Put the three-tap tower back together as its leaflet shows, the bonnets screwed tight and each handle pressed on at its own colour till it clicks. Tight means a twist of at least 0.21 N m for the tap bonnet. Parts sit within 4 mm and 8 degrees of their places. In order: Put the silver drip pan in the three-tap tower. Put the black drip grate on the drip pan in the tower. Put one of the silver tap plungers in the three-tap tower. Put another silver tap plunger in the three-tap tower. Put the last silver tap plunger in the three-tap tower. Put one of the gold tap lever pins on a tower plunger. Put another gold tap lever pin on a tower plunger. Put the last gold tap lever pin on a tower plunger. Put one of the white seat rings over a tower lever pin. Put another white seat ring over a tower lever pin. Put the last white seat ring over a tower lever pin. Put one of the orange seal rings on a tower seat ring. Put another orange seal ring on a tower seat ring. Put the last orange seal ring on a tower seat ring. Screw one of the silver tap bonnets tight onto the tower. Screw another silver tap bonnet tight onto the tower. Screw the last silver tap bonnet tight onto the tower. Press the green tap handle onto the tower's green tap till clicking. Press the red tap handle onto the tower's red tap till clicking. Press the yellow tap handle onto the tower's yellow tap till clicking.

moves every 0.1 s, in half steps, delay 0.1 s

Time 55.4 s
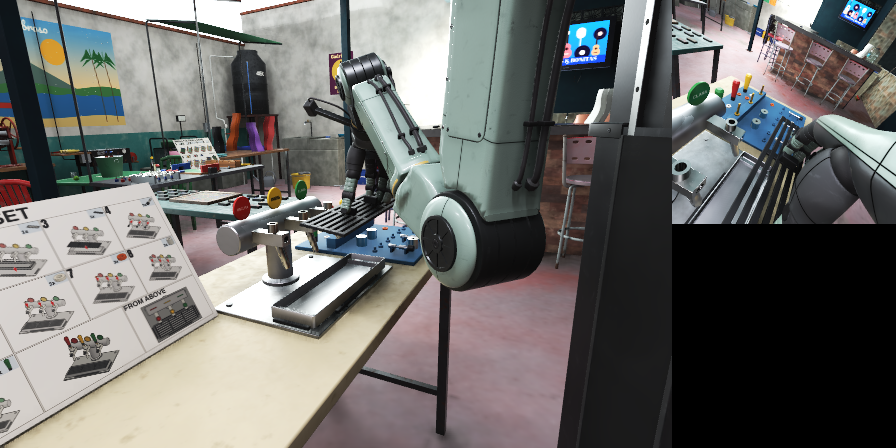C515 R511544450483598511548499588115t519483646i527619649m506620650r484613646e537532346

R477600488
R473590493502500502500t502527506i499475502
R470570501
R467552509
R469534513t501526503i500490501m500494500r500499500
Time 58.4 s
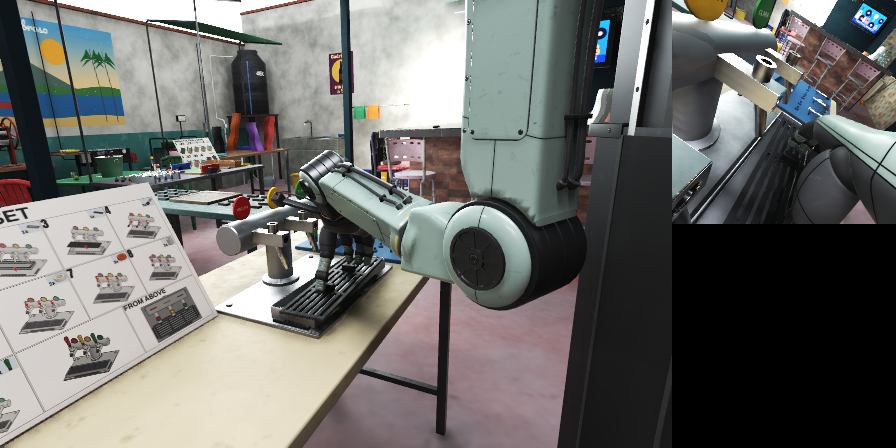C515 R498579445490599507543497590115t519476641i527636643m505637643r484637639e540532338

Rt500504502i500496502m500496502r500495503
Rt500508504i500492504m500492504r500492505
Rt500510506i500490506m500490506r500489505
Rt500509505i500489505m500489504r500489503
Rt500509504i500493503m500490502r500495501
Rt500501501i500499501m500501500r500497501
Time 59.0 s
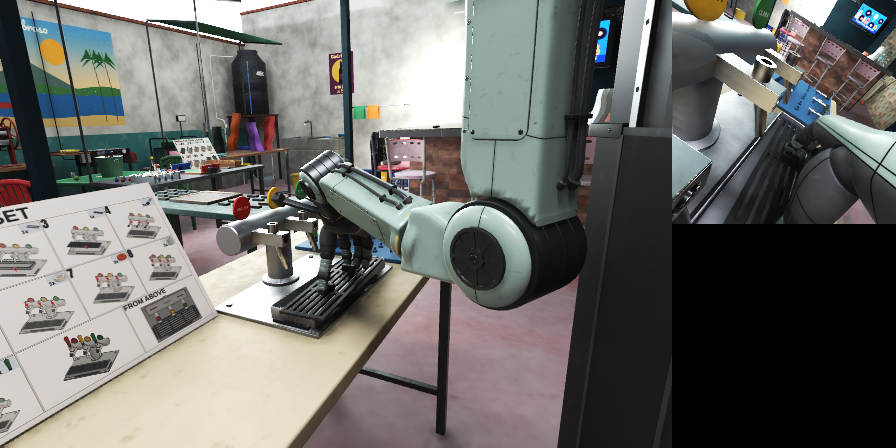C515 R498579445490599508543497590115t519485647i527626649m505626649r484625645e540532338

Rt501519505i500494502m500500501r500497500
Rt501535506i500484504m500494501
Rt501547504i499474505m500487501r500499500
Rm500486501
Rt501545503i499470505m500482501r500498500
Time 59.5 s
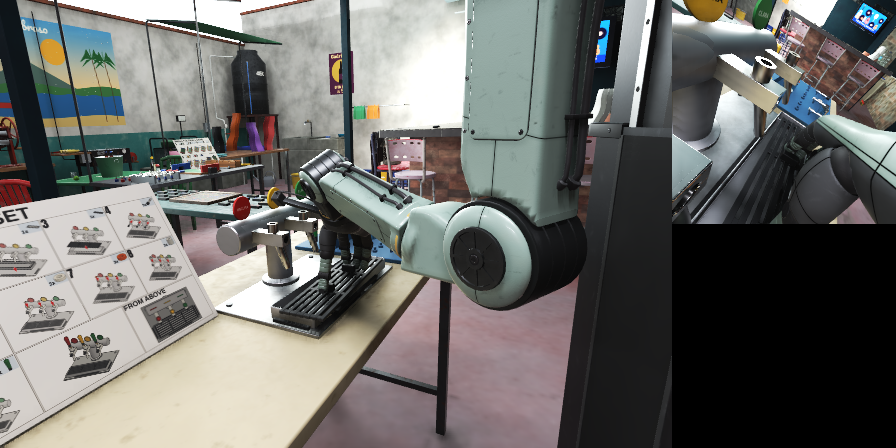C515 R498579444490599507543498590115t519490648i527626649m505626650r484621645e540532338

Rr500497500
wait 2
R500498500
R498492500
R498488504502500502500
R499488508502502504500
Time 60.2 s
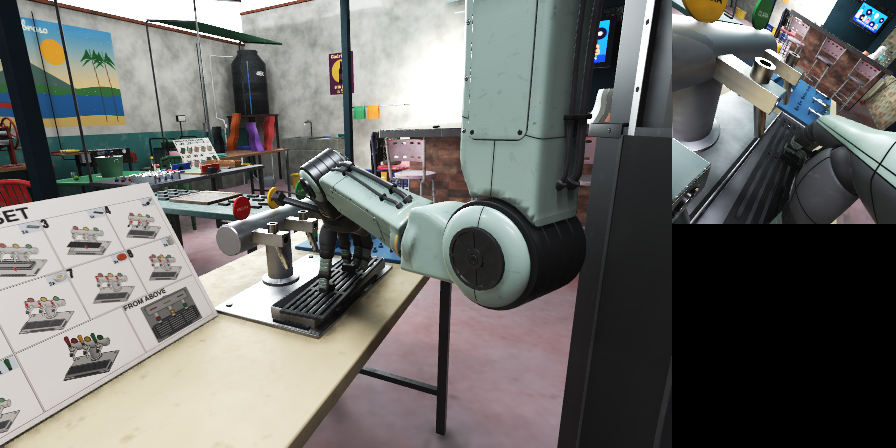C515 R498579445490599507543498590115t519490648i527626649m505626650r484618645e540532339

R497492510502504504500
R495494515503504506500
R494496517505504508500
R496498517505504508500
R497498512505504508500
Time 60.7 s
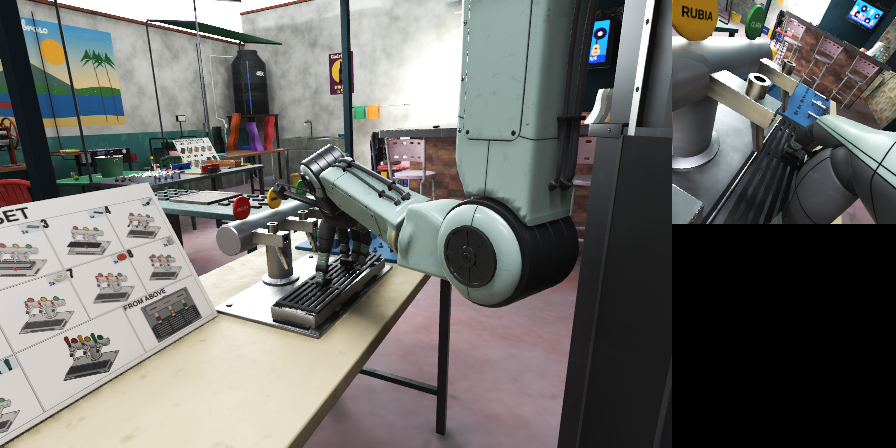C515 R496577448485598510545497589115t519490648i527626649m505626650r484618645e539532340

R497498510503504506500
R497498506
hold
R500500500502500500500
hold
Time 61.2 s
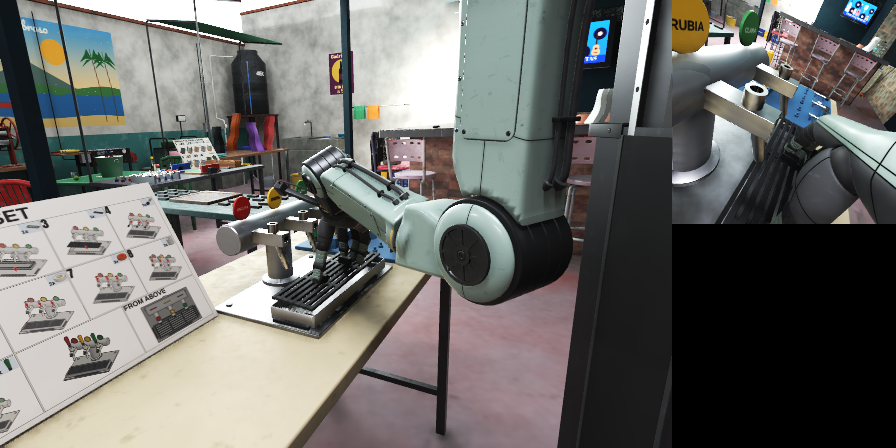C515 R496577451482598512548498588115t519490648i527626649m505626650r484618645e539532341

hold
R500504498
R500508498498500502500
R500510498
R502510498
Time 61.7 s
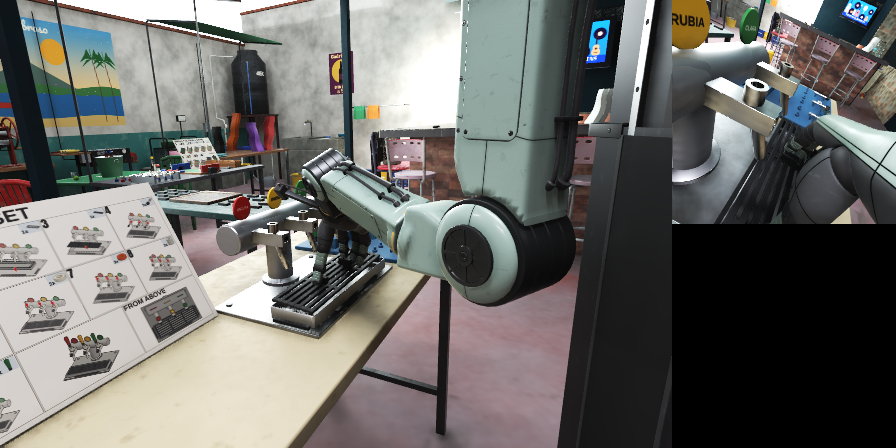C515 R496578450481597513548498588115t519490648i527626649m505626650r484618645e539532340

R504510498500502498500
R504508498498502496500
R500508498495500492500
R498510500495498488500t499544503i499470505
R496508500497498488500
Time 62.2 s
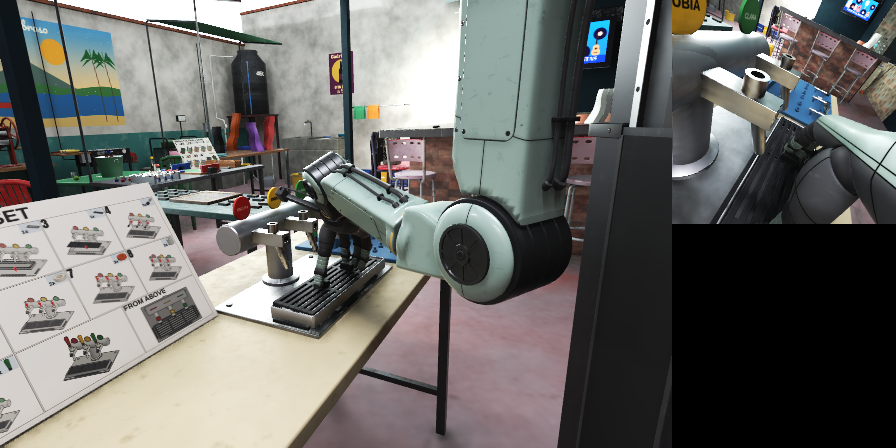C515 R496580450483598510548499587115t520490648i527626649m505626650r484618645e538532342

R498508498499500490500
R498508498
R500508498502500496500
hold
hold
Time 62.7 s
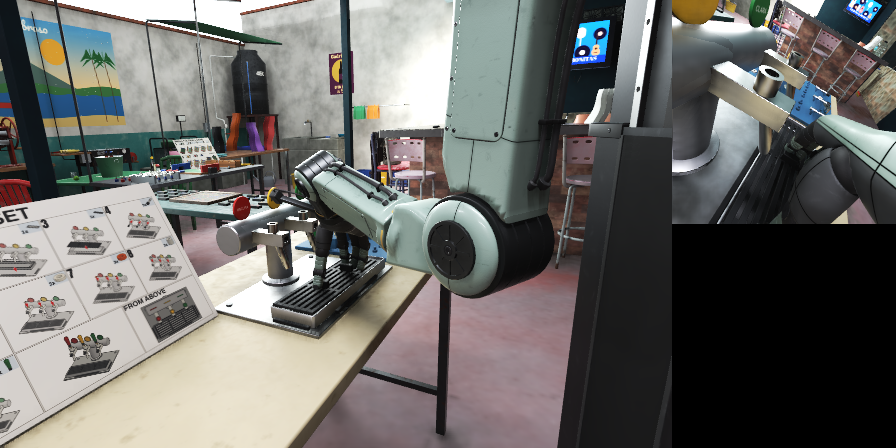C515 R496581450488599506548500588115t519489648i527626649m505626650r484618645e536532345

R500504496
R500502498
R502502500
R502500500
R502502500
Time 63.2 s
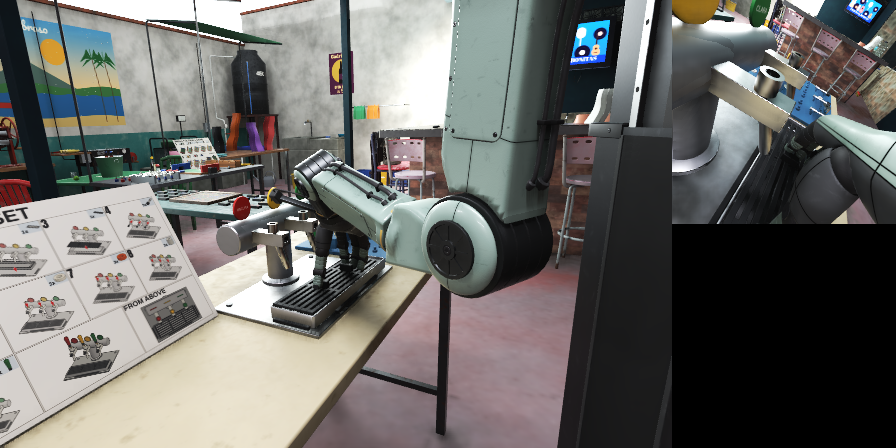C515 R496580450489599506548500588115t519489648i527626649m505626650r484618645e536532345

R500504502
R502504500
R500504500
hold
hold
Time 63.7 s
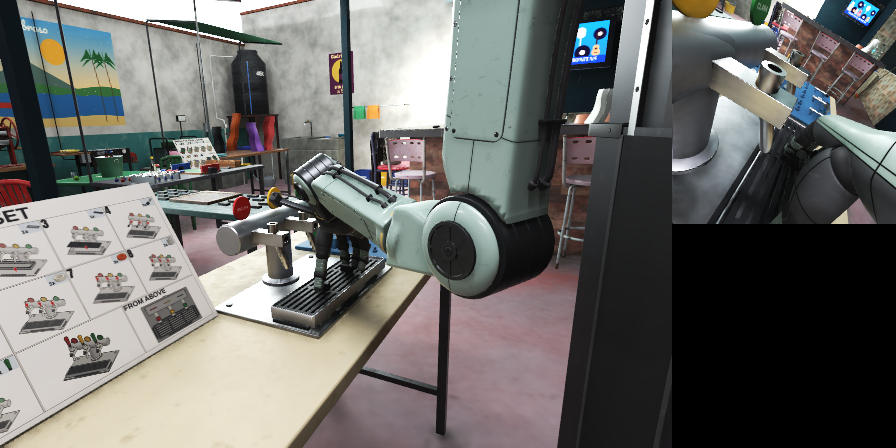C515 R496582451490599508548498588115t519490648i527626649m505626650r484618645e536532344

hold
Rt499543503i500469505m501482501
Rt499522504i500485504m501491501
Rt500501500i499500500m499500500
Rt500499500i500501500m500501500r500501500
hold
Ri500501499m500501499r500502500
